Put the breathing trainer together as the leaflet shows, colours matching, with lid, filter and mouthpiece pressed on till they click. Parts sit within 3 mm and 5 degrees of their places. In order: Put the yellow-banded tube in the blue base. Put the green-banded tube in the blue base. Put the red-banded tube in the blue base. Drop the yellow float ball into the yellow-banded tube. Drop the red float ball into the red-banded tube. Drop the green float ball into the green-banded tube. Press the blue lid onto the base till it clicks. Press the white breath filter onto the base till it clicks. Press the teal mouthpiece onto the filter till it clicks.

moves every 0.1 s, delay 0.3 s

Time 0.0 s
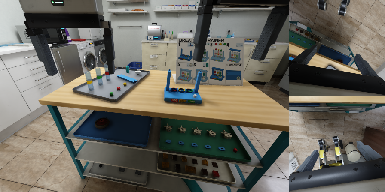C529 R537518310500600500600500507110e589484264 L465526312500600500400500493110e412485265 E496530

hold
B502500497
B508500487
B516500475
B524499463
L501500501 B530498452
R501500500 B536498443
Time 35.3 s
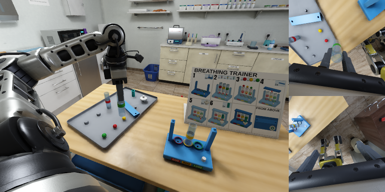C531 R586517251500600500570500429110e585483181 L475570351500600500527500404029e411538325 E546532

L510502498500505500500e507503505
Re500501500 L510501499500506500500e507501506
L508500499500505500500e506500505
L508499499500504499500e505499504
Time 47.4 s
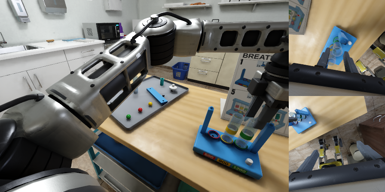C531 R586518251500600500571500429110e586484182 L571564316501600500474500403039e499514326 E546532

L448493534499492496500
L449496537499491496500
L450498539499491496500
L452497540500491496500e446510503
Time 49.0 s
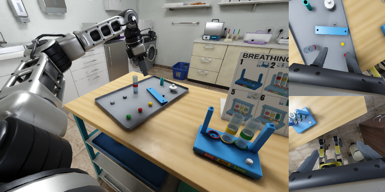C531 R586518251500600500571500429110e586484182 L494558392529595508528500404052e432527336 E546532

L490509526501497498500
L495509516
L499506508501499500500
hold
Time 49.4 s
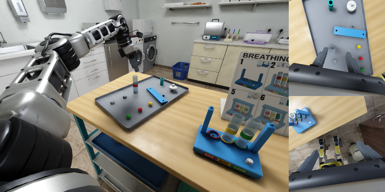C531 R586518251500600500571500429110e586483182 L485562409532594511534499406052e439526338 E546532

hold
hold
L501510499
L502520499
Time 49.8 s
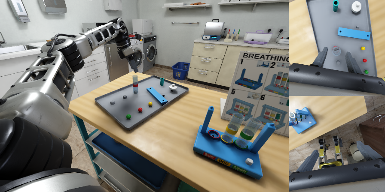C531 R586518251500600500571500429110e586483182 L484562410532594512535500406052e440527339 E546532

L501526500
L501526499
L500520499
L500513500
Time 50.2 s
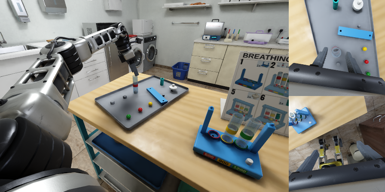C531 R586518251500600500571500429110e586483182 L485570410532594512535500406052e438530339 E546532

L500506500
hold
hold
L500500500500500500465
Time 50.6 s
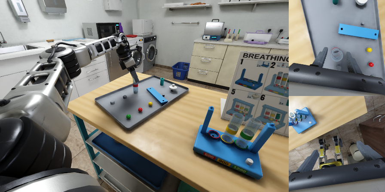C531 R586518251500600500571500429110e586483182 L485576410532594512535500406052e437532339 E546532

hold
hold
hold
hold
hold
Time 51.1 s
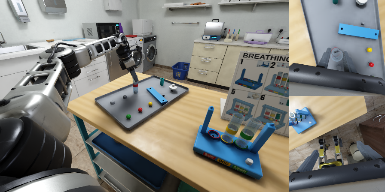C531 R586518251500600500571500429110e586483182 L485576410532594512535500406029e437532339 E546532

L500487501
L503474499501501500500
L515468488501503500500
L528469476501505501500
L536476464502508501500e494489496
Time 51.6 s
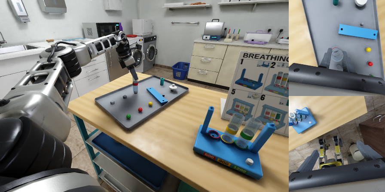C531 R586518251500600500571500429110e586483182 L485571410532594512535501406029e437530339 E546532

L539484454502510500500
L537490449501511500500
L535492447501513500500
L534493445502514500500
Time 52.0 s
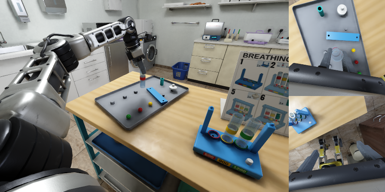C531 R586518251500600500571500429110e586483182 L500560395532594512524504403029e435526337 E546532

L532494443502514500500
L530495442502514500500
L529495442502515500500e507492501
L529496441502515500500e512489502
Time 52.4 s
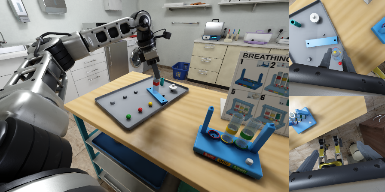C531 R586518251500600500571500429110e586483182 L517556367534594508501508400029e434526337 E546532

L529497441503515499500e517490503
L529497441503515499500e520489503
L529497441502515499500e526487503
L530499442502514499500e532485502
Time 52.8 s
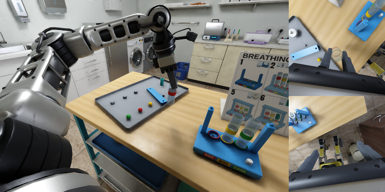C531 R586518251500600500571500429110e586484182 L528555345535593506482513403029e439522338 E546532

L533501446502513499500e537485501
L540505460501511499500e544487499
L544509478501510499500
L536511505501508499500
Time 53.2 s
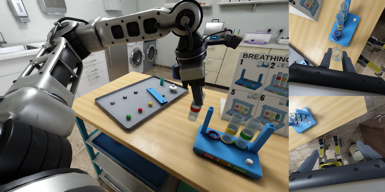C531 R586518251500600500571500429110e586483182 L544555317537593501459517410029e453515338 E546532

L523511524501506499500
L511513522
L504514510500501499500
L501509503
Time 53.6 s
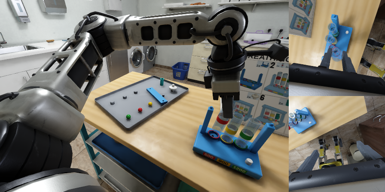C531 R586518251500600500571500429110e586484182 L557559318537593498450518415029e467516338 E546532

L500503501
hold
hold
L499508501
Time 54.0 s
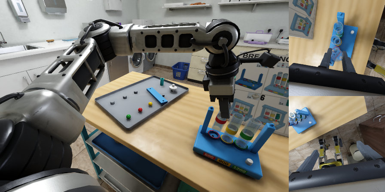C531 R586518251500600500571500429110e586484182 L558563321538592498450519416029e467518339 E546532

L499515500
L499514500
L500509500
L499506500
L499504499
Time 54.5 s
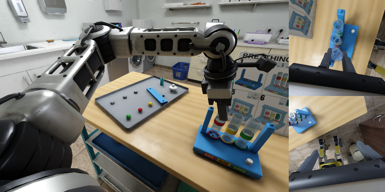C531 R586518251500600500571500429110e586484182 L558568321538592498450519416029e467520340 E546532

L499503499
L500503499
L500504500
L501505501498500501500
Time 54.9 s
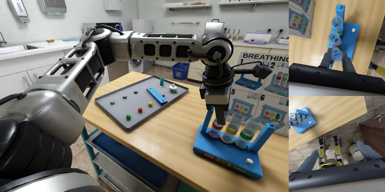C531 R586518251500600500571500429110e586484182 L557569321538592498450519416029e467521340 E546532

L502504504494500503500
L504501507491500505500
L505501507491500506500
L505501507492500505500
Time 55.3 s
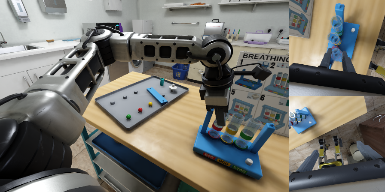C531 R586518251500600500571500429110e586484182 L558571321537593496450516415029e468522340 E546532

L502501504495500503500
hold
L500500500
hold
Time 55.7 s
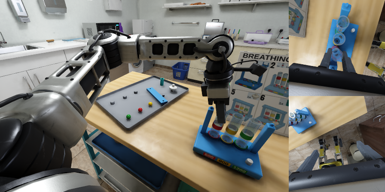C531 R586518251500600500571500429110e586484182 L559571324529594483449500414029e472524340 E546532

L500500501500500500510
hold
L500500500
hold
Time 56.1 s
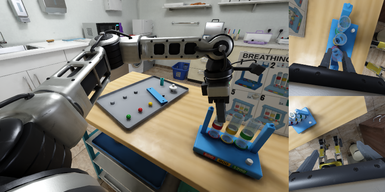C531 R586518251500600500571500429110e586484182 L559571324529594483449500414039e472524340 E546532

L500498500
L500488501
L497477504501498501500
L484475517501493503500e487486498
